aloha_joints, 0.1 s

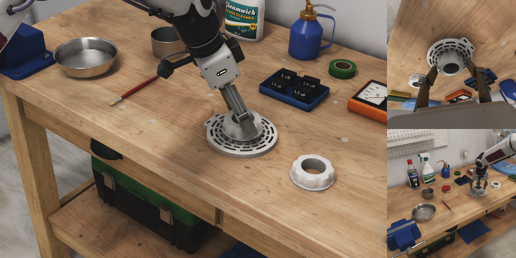R joints -3 52 74 -23 38 55, 737 -27 50, 33 -22 -92, 57 82 0, 86. Camera -15 -525 685, 62 51 -60, 63 -78 0
[-0.055, 0.901, 1.296, -0.408, 0.655, 0.953, 0.60]

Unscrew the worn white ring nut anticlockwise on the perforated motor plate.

[-0.098, 0.990, 1.109, -0.465, 0.894, 1.338, 0.60]
